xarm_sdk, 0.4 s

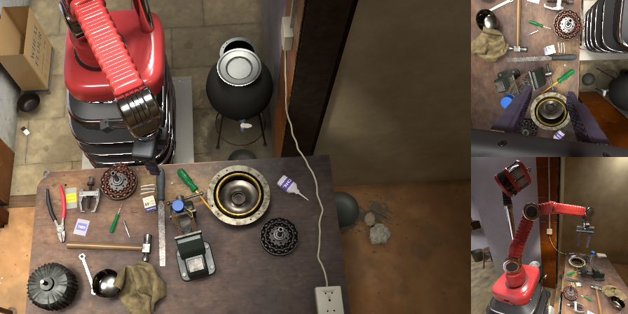R 537 231 843, 1 -1 -100, -98 17 -1, 60. Camera 1073 425 2101, -39 0 -92, 6 100 -2
arm.set_servo_cartesian([536.9, 230.5, 843.1, -179.4, -0.4, -100.0])
arm.set_gripper_position(401)

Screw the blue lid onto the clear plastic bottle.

finish()
